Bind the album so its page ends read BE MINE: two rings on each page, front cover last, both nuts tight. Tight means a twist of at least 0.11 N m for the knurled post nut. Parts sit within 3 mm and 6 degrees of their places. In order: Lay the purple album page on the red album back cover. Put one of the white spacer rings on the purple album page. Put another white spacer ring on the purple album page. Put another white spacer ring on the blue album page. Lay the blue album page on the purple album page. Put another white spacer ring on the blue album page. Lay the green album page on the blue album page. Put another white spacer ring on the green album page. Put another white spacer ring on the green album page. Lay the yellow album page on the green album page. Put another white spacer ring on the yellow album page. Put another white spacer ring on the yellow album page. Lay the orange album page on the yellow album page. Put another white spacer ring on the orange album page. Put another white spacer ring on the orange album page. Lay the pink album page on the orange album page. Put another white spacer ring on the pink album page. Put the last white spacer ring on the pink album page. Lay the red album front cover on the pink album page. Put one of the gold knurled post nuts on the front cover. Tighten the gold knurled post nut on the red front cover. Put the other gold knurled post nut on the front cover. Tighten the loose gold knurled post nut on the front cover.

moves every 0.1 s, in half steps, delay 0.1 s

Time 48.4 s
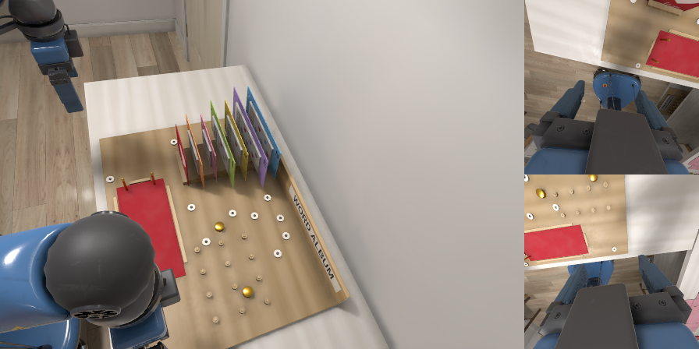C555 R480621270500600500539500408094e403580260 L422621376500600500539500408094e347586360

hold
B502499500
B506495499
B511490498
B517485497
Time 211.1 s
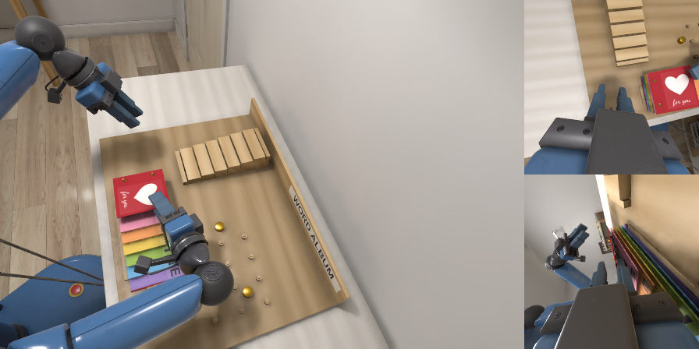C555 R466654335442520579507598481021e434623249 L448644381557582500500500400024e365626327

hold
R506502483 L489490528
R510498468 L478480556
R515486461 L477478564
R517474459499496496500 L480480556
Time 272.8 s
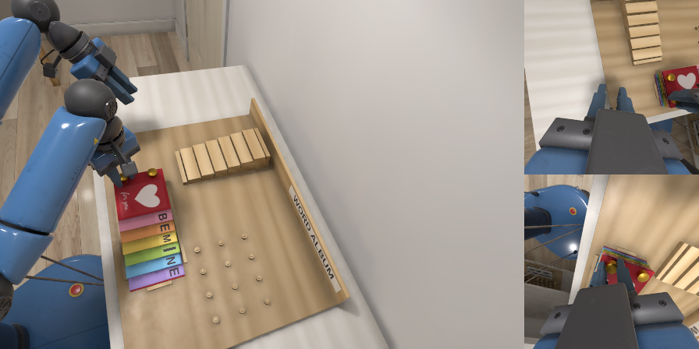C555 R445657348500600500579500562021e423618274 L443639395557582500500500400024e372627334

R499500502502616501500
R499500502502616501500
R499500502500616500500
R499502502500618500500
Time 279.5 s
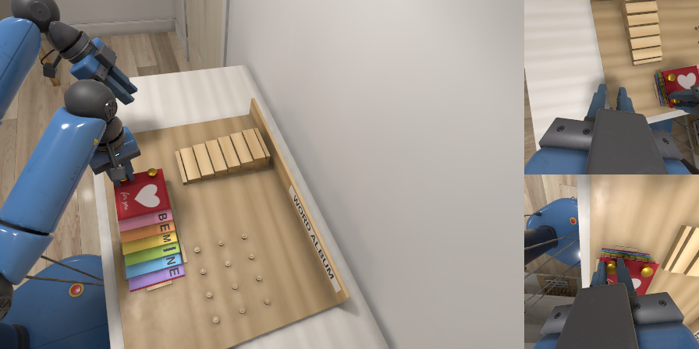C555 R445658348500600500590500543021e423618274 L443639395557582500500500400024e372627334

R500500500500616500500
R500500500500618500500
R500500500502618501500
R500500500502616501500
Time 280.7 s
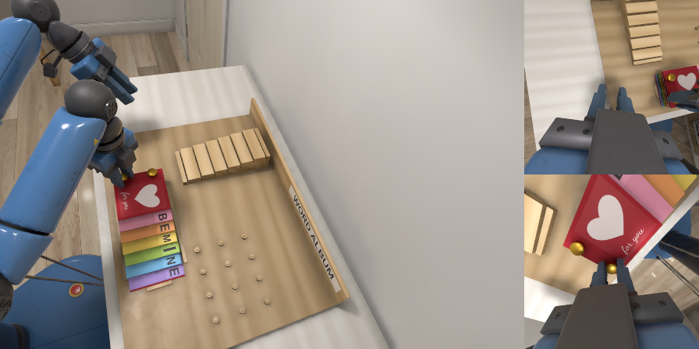C555 R445658348500600500438500422021e423618274 L443639395557582500500500400024e372627334

R500500500500618500500
R500500500500616500500
R500500500500608500510
R500500500500566500507
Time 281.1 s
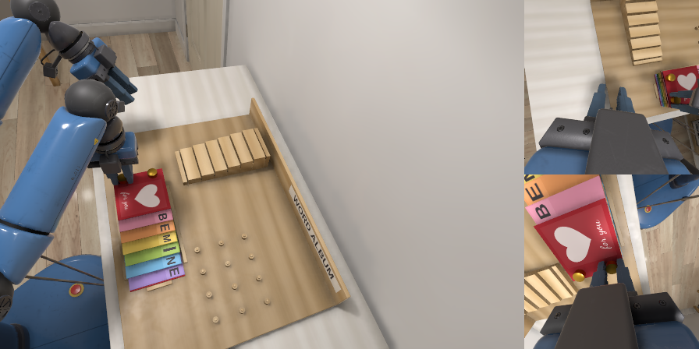C555 R445658348500600500400500498021e423618274 L443639395557582500500500400024e372627334

R500500500500522500500
hold
hold
hold
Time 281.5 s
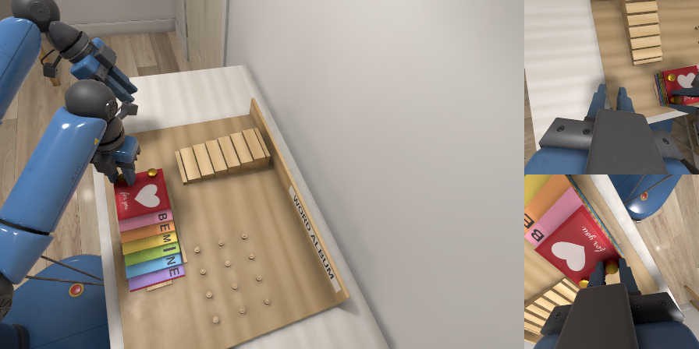C555 R445658348500600500400500508028e423618274 L443639395557582500500500400024e372627334

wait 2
R500500500500450500500
R500500500500400500500
R500500500500386500500
R500498500500386500500
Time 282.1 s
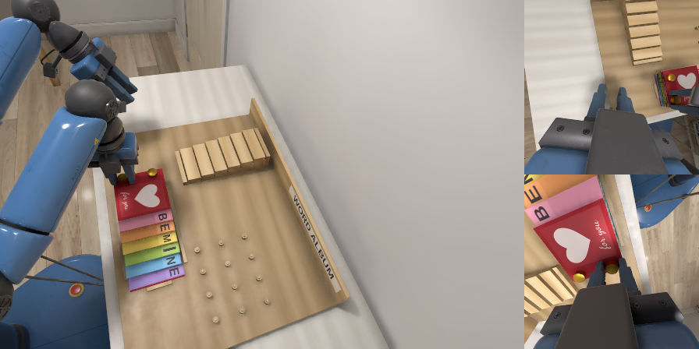C555 R445658348500600500405500470028e423618274 L443639395557582500500500400024e372627334

R500498500500384500500
R500500500500382500500
R500500500500384500500
R500500500500384500500
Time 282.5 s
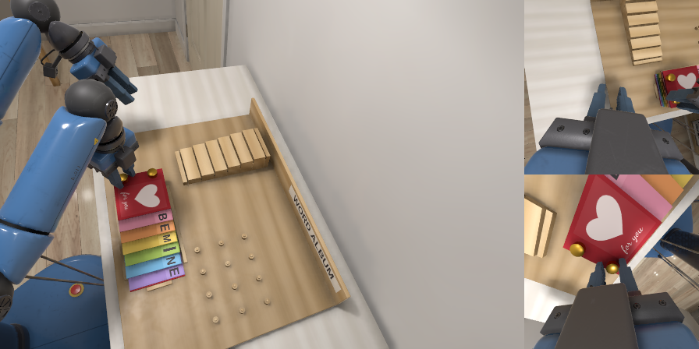C555 R445658348500600500474500403028e423618274 L443639395557582500500500400024e372627334

R500500500500384500500
R501500498500384500500
R501498498500384500500
R500498500500384500500
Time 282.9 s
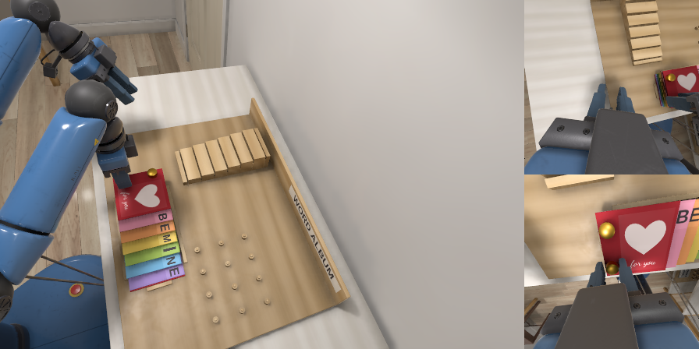C555 R445658348500600500559500419028e423618273 L443639395557582500500500400024e372627334

R500500500500384500500
R500500500500384500500
R500500500500384500500
R500500500501384498500
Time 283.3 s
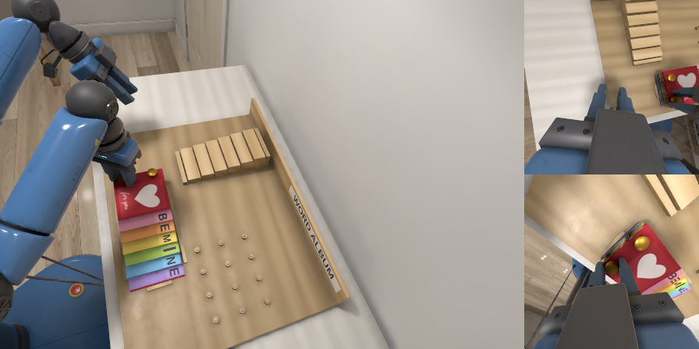C555 R446658348500600501599500484028e423618274 L443639395557582500500500400024e372627334

R500498500501384498500
R498498499498384499500
R498500499498384499500
R500500500500384500500
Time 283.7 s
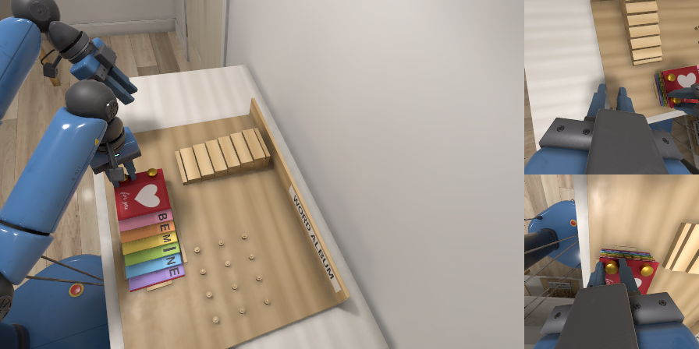C555 R445658348500600500566500575028e423618274 L443639395557582500500500400024e372627334

R500500500500384500500
R500498500500384500500
R500498500500384500500
R500500500502384501500
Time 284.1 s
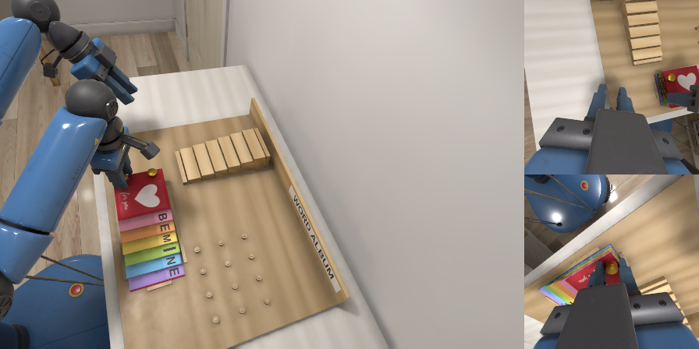C555 R445658348500600500494500600028e423618274 L443639395557582500500500400024e372627334

R500500500500384500500
R500500500500392500472
R500500500500432500500
hold
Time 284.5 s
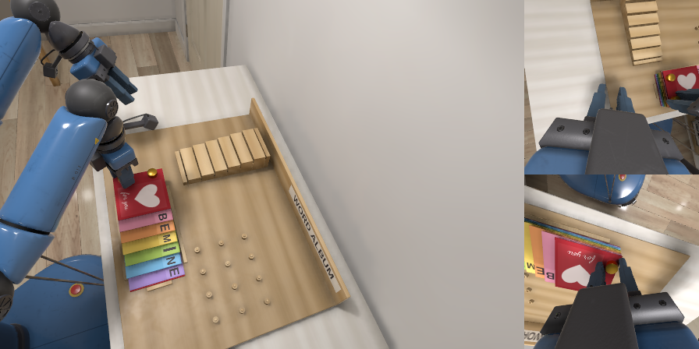C555 R445658348500600500416500555028e423618274 L443639395557582500500500400024e372627334

hold
hold
R500498500500500500500
hold
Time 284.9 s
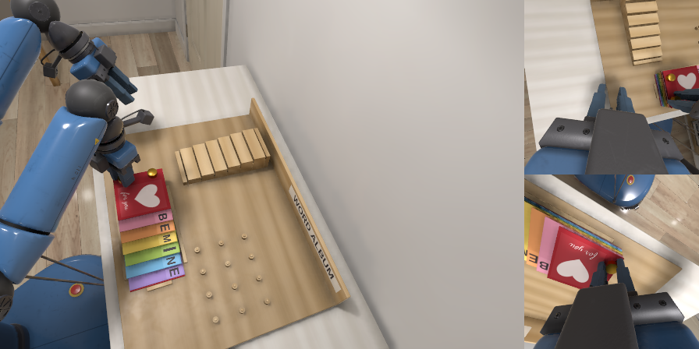C555 R445658348500600500414500551021e423618274 L443639395557582500500500400024e372627334

hold
R500498500500550500500
R500500500500600500500
R500500500500614500500
R498500499500614500500
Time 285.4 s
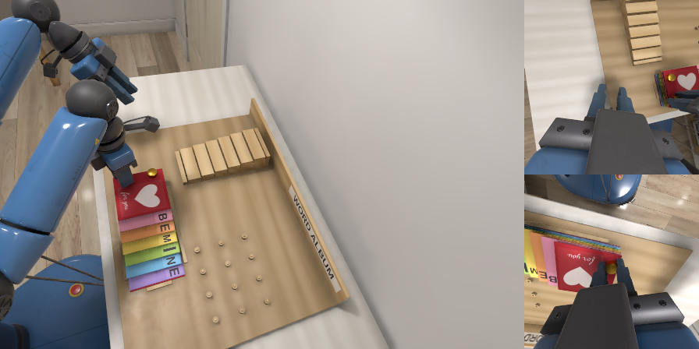C555 R446658348500600500448500585021e423618274 L443639395557582500500500400024e372627334

R498500499500616500500
R500500500500616500500
R500500500500616500500
R499500502500618500500
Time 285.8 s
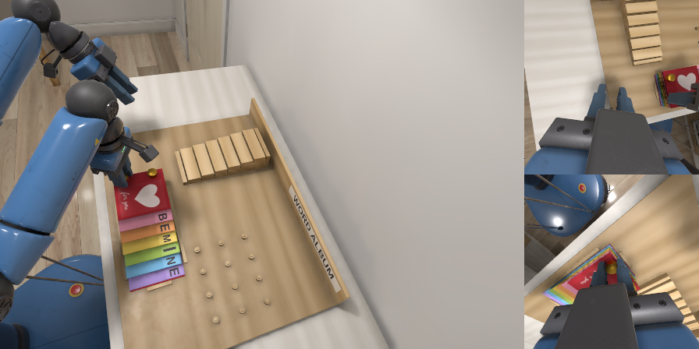C555 R446658348500600500534500594021e423618274 L443639395557582500500500400024e372627334

R499500502500618500500
R499500502500616500500
R499500502500616500500
R499500502500616500500
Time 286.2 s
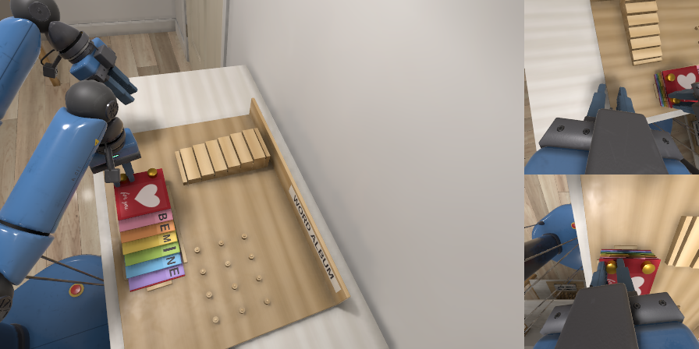C555 R445658348500600500595500532021e423618274 L443639395557582500500500400024e372627334

R499500502500616500500
R499500502500616500500
R502500501500616500500
R502500501500616500500
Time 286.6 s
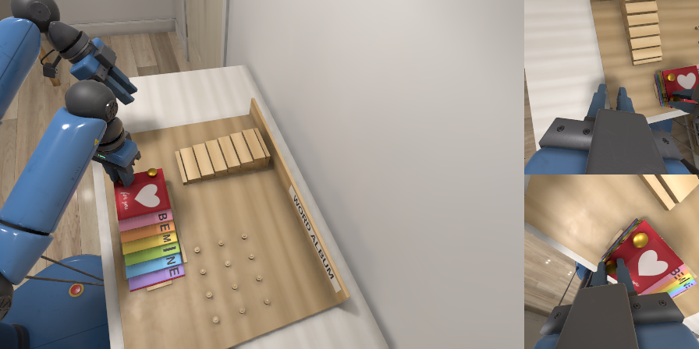C555 R445658348500600500584500446021e423618274 L443639395557582500500500400024e372627334

R502500501501616498500
R502500501501616498500
R502500501500618500500
R502500501500616500500
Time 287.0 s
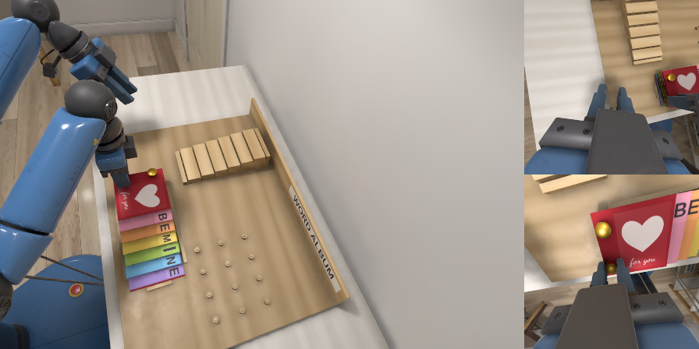C555 R445658348500600500522500402021e422618274 L443639395557582500500500400024e372627334

R502500501500616500500
R502500501500618500500
R503500499500616500500
R503500499500616500500
